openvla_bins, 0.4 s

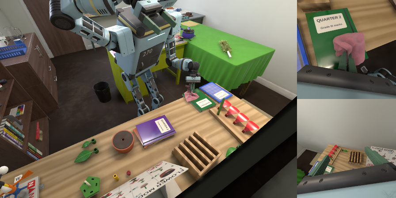R 67 -276 526, 71 70 -5, -58 54 -61, 110. L 362 -63 1144, -2 99 12, -100 -3 7, 3. Base. Camera 796, -4 -72 -69

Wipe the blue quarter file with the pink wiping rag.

128 128 128 128 128 128 255 118 131 125 128 131 130 0 128 128 128
